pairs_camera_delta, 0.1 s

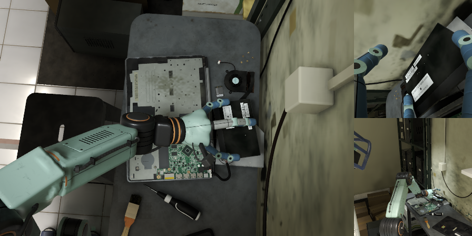R 143 22 826, 91 -4 41, -39 24 89, 120, tips 0 -52 152, 70 28 148, -72 30 147. Camera 899, 1 -20 -98

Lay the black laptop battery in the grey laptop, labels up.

position x=-1 y=+0 z=-2 grip=-15 thumb thumb_x=+0 thumb_y=+0 thumb_z=+0 index index_x=-36 index_y=-8 index_z=+4 middle middle_x=+36 middle_y=-9 middle_z=+5
